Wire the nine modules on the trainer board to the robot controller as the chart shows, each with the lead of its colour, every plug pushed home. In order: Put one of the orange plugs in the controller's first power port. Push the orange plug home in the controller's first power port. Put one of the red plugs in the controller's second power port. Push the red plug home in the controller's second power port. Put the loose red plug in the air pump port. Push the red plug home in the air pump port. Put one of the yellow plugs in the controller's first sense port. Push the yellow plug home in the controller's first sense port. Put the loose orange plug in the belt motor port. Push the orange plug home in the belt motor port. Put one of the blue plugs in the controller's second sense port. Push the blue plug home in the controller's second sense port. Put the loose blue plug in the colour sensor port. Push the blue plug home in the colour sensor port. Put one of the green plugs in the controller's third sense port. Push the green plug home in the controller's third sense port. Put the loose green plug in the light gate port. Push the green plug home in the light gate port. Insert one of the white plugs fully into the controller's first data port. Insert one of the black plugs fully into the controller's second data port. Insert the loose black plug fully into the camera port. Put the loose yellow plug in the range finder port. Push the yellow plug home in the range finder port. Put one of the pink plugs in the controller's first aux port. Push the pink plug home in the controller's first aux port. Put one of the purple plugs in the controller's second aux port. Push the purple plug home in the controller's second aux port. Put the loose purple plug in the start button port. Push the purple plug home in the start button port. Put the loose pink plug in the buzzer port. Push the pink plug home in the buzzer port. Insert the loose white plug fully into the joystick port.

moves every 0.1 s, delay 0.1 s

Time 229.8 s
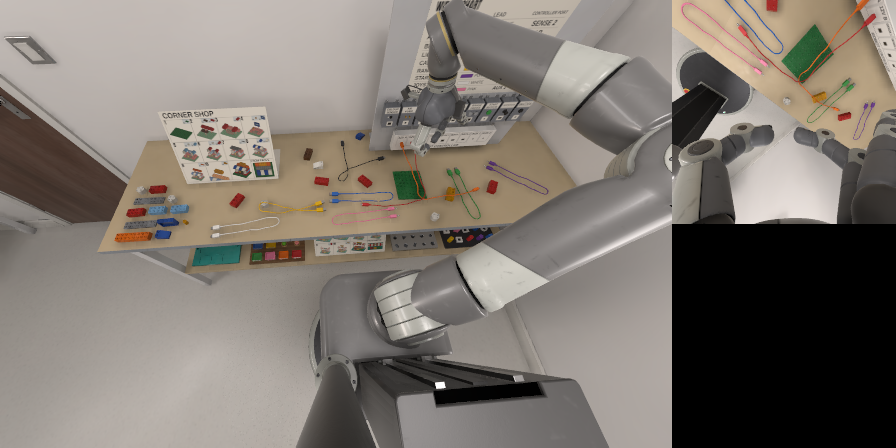C562 R568620381521598495574487566023t500476658i530623658m500522660r470624658e602551297 E496562

R492500499499533501500
R492500499499533501500e498504511
R491500499500532501500e501506509
R493500499500533501500e503507507
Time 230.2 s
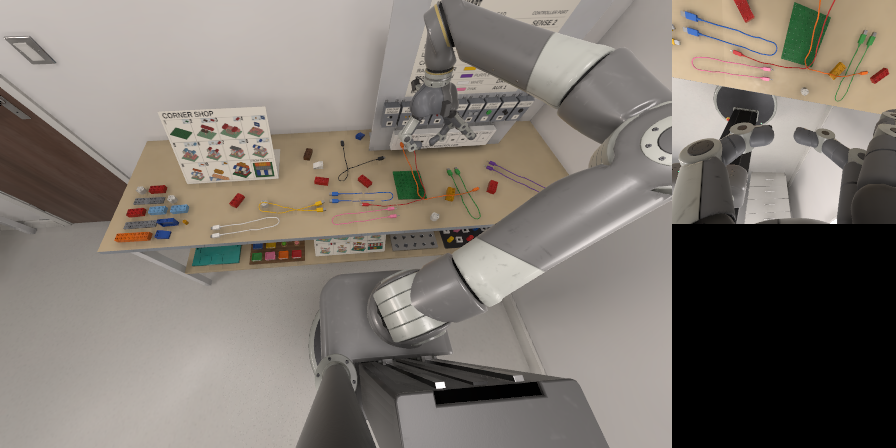C562 R565620380515598485597488520023t500476658i530623658m500522660r470624658e600552302 E496562

R493500499500533500500e504508506
R492500499500533501500e506509504
R491502500500532501500e508510503
R491506500499532501500e509513504
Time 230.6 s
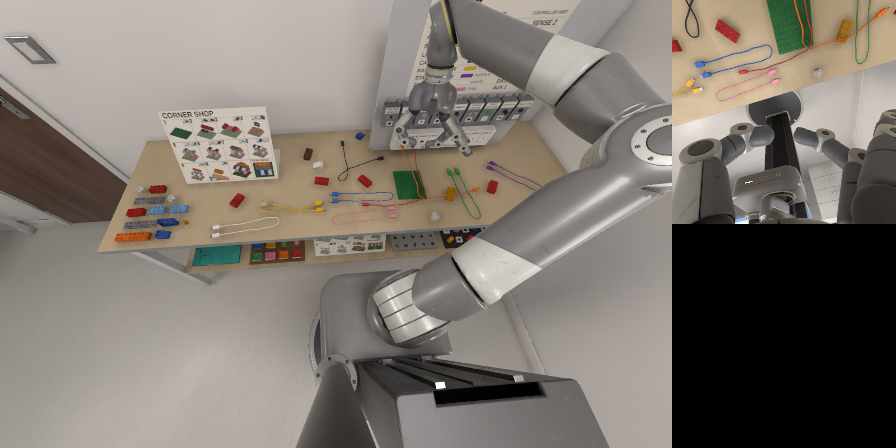C562 R561620379505598480595489470023t500476658i530623658m500522660r470624658e602555305 E496562

R490517502498529502500e512520507
R488529505497526504500e516528511
R486542508496522506500e519538515
R485554510495519508500e520548517
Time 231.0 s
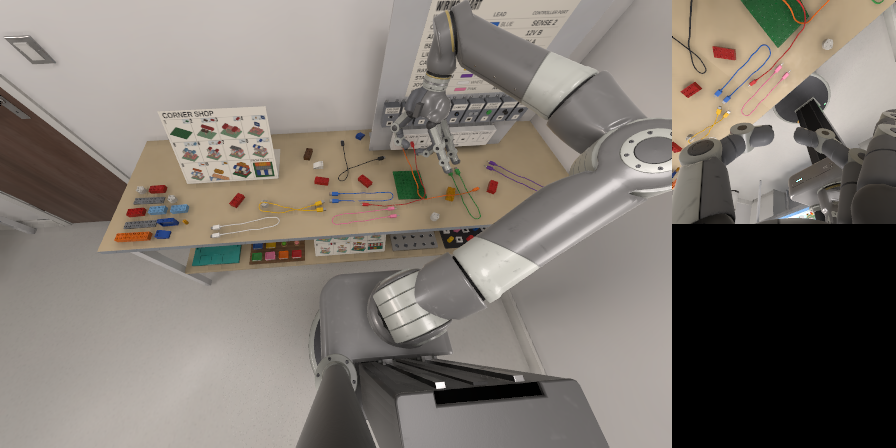C562 R556627381492597478572490432023t500476658i530623658m500522660r470624658e607564308 E496562

R484562511495518509500e519555517
R484563511496517509500e518558513
R483562509498515509500e515557509
R484560508499513508500e512554505
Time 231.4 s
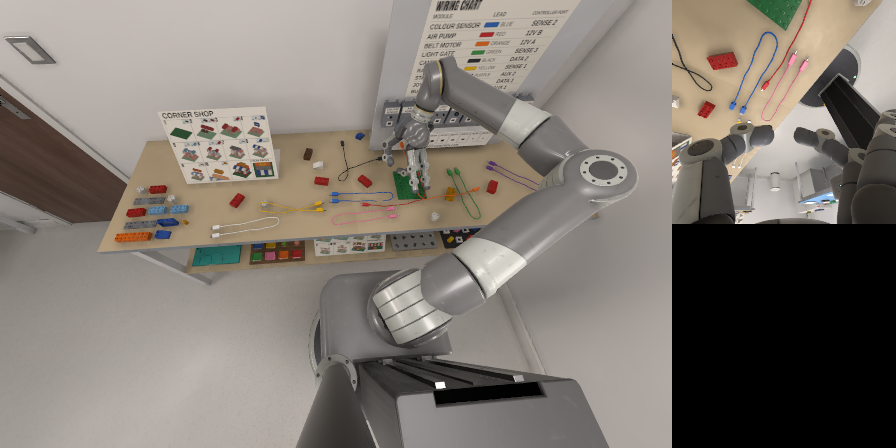C562 R548653385474593475551491415023t500476658i530623658m500522660r470624658e614587316 E496562

R486551505499510506500e508545503
R488542501500506504500e505533501
R491529499501503502500e503523500
R494518498
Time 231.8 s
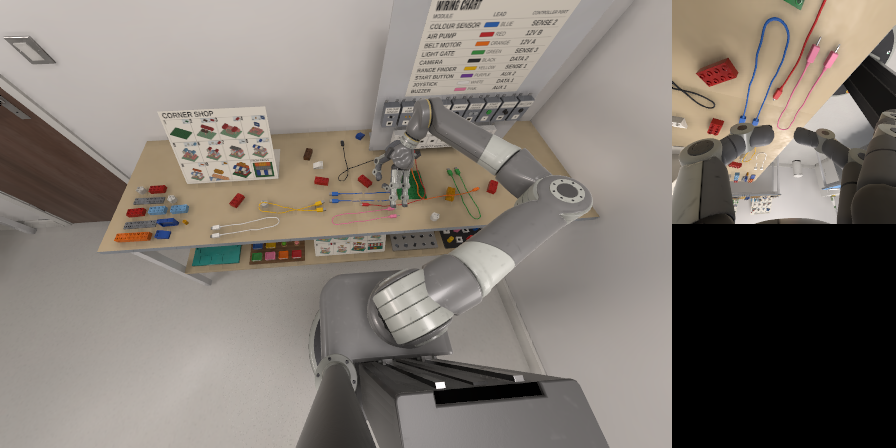C562 R541676387462589477539493408023t500476658i530623658m500522660r470624658e618606318 E496562

R497509499
hold
hold
hold
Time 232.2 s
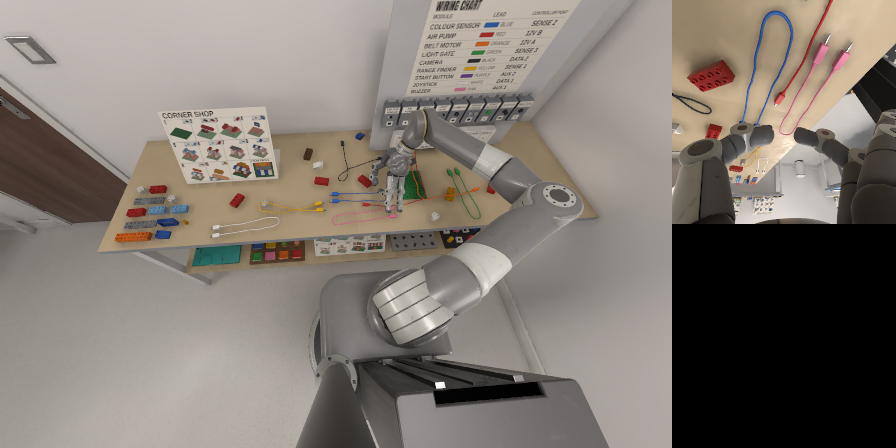C562 R540681387461589478538493408023t500476658i530623658m500522660r470624658e618610318 E496562

hold
R500499500
R500494500e500494500
R500486500e500486500
R500479500e500480500
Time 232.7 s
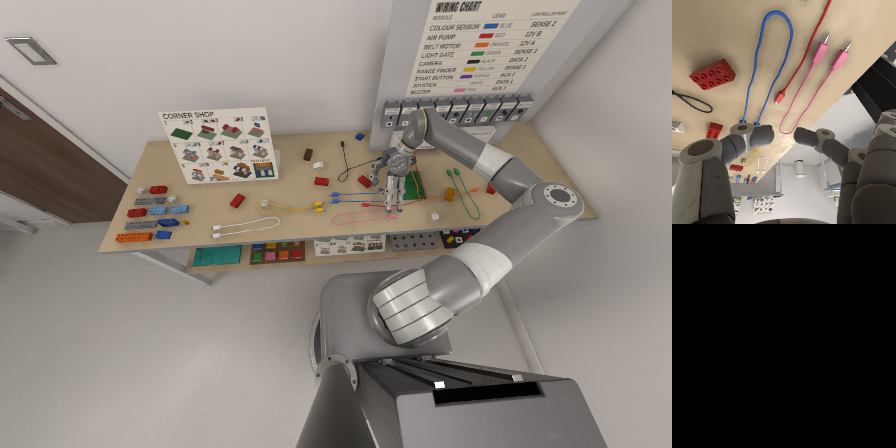C562 R540680387461589478538494408023t500476658i530623658m500522660r470624658e618611318 E496562

R500475500e500477500
R500475500e500476500
R500476500e500476500
R500477500e500477500
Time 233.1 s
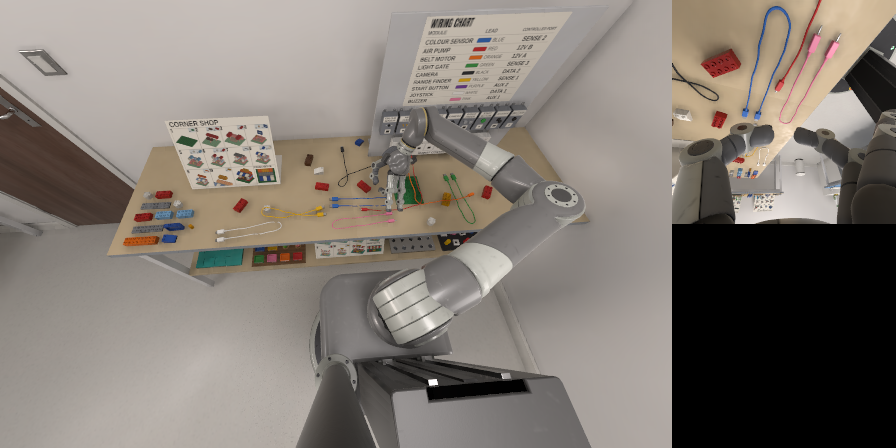C562 R540679387461590478538494408023t500476658i530623658m500522660r470624658e618610318 E496562

R500478500e500478500
R500481500e500480500
R500486500e501484500
R500493500
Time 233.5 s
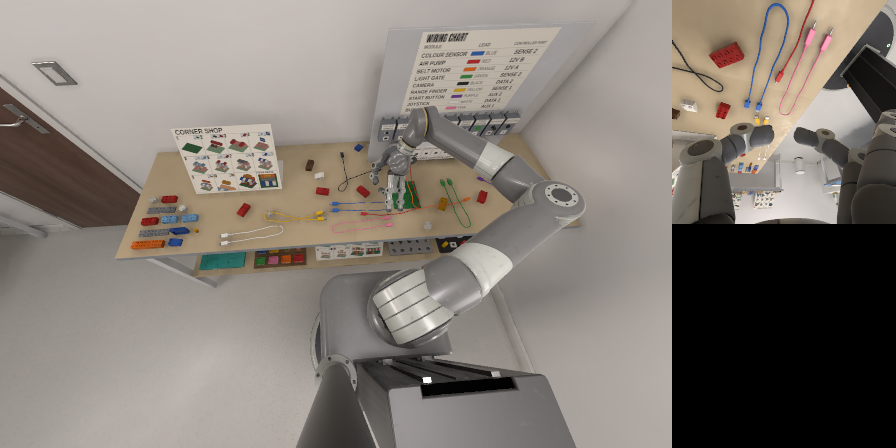C562 R540679387461590478538494408023t500476658i530623658m500522660r470624658e618610318 E496562

hold
hold
hold
hold
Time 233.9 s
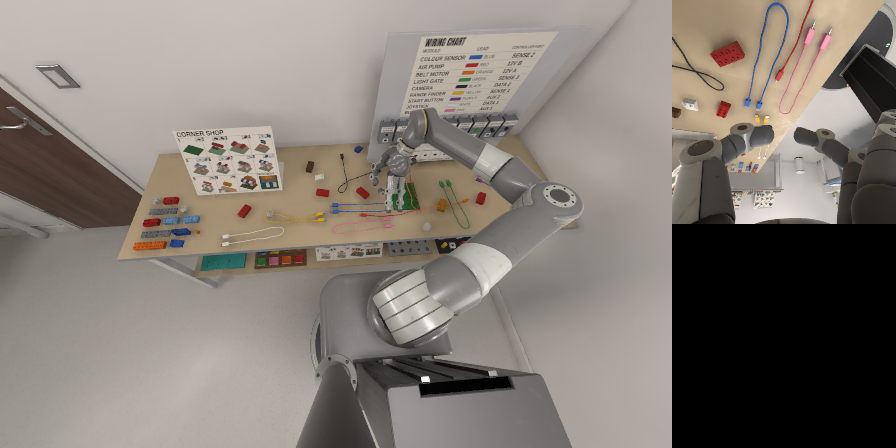C562 R540680387461589478538494408023t500476658i530623658m500522660r470624658e618610318 E496562

R500509499
R500520498500501500500
R498533498500502500500
R497543497500503500500
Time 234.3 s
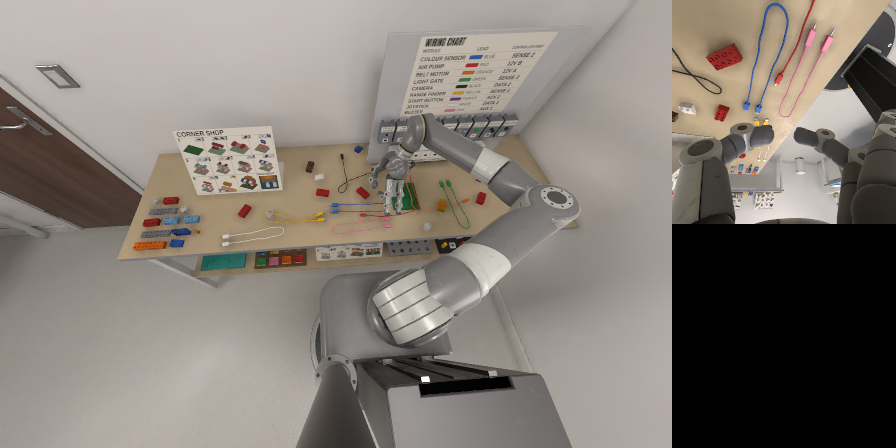C562 R540686386461589478537493407023t500476658i530623658m500522660r470624658e618612318 E496562

R495546496500503500500e500530499
R494541495e499530499
R494529496
R495517498
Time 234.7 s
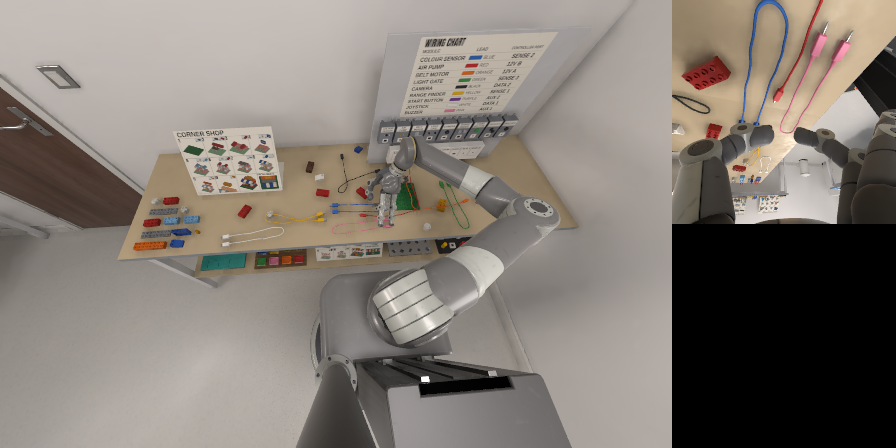C562 R537706385460589479534493406023t500476658i530623658m500522660r470624658e618624318 E496562

R497507499
hold
R500500500
hold
hold
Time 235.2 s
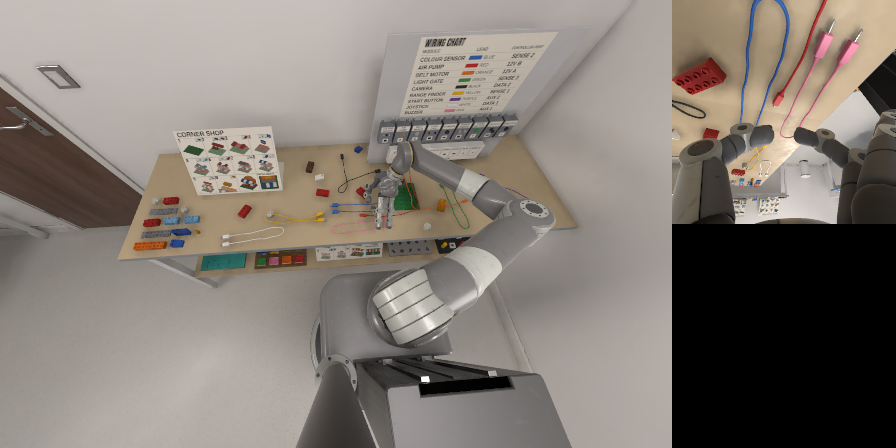C562 R536709384460589479534493406023t500476658i530623658m500522660r470624658e618626318 E496562

Re500513497
Re500524494
Re499526494
Re497526495
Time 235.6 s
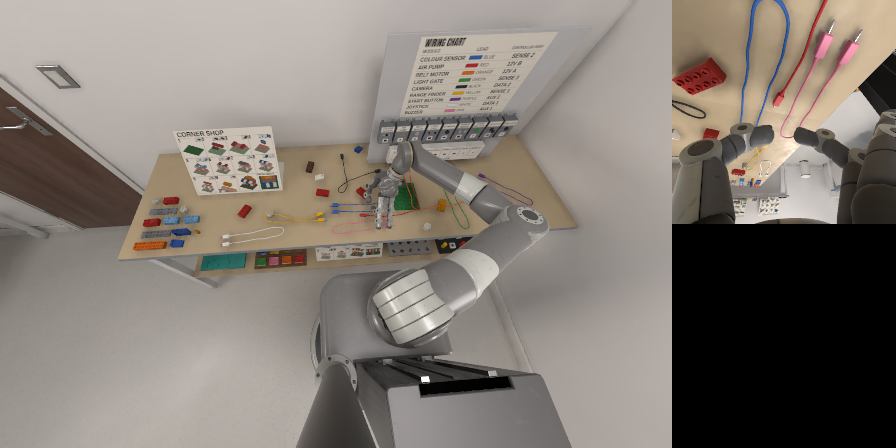C562 R537708384460589480534494406023t500476658i530623658m500522660r470624658e618631317 E496562

Re496526495
Re495525496
R500500500500500499500e494525496
R500500500e493523497
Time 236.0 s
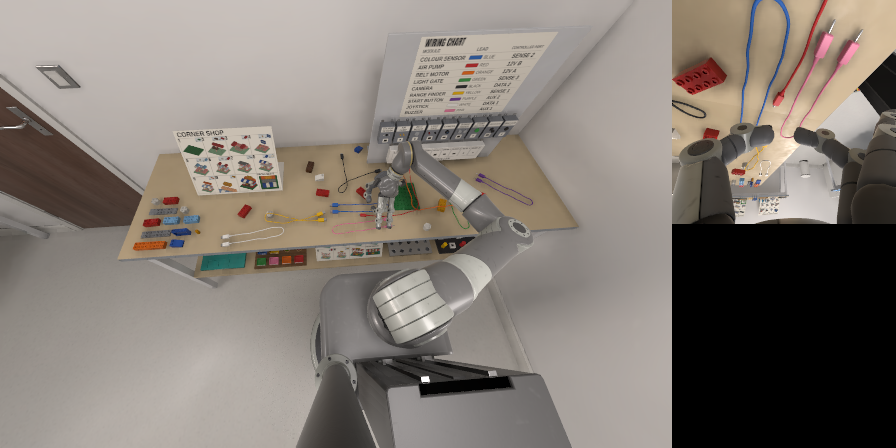C562 R537708384460589480534494406023t500476658i530623658m500522660r470624658e616643315 E496562

Re495515498
hold
hold
R499504500
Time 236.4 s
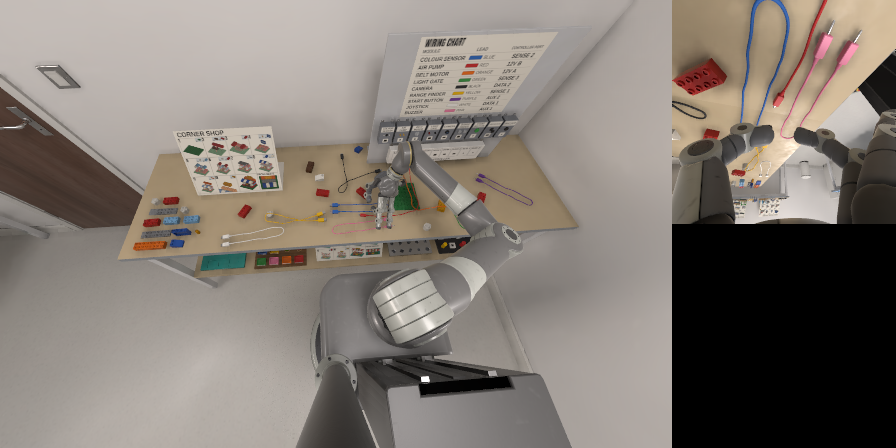C562 R537709384461590480534493406023t500476658i530623658m500522660r470624658e614650313 E496562

R499510500
R498518499e499503500
R497525499500501500500e500502499
R496529499e499503500
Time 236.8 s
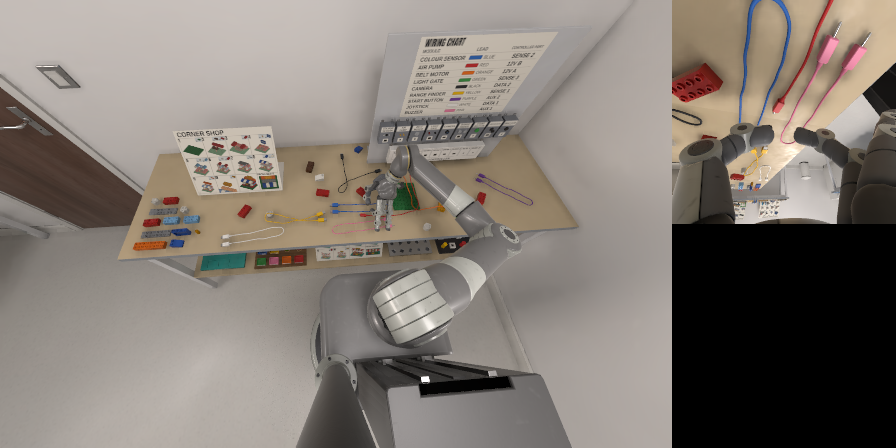C562 R536715384461590479534493406023t500476658i530623658m500522660r470624658e614650314 E496562

R496530498e499501501
R495525498e498502502
R495519498e498501502
R495513498e499498502
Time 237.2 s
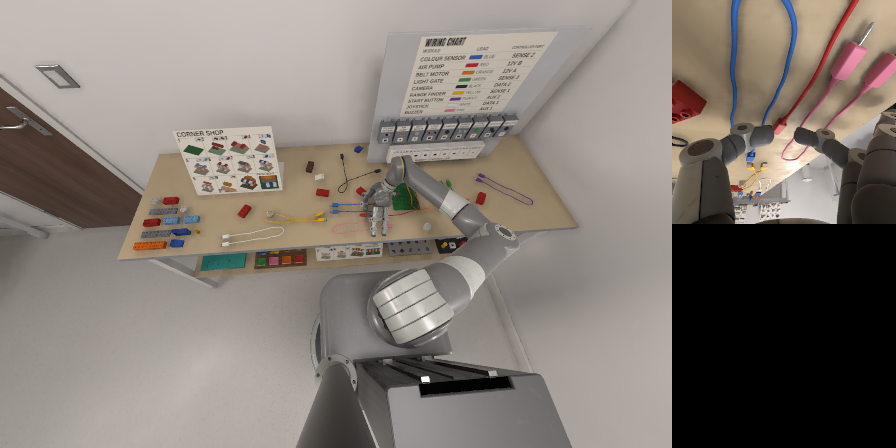C562 R534726383461590479533493406023t500476658i530623658m500522660r470624658e613651314 E496562

R497508499e500496502
R499504500e501497501
R499504499
hold
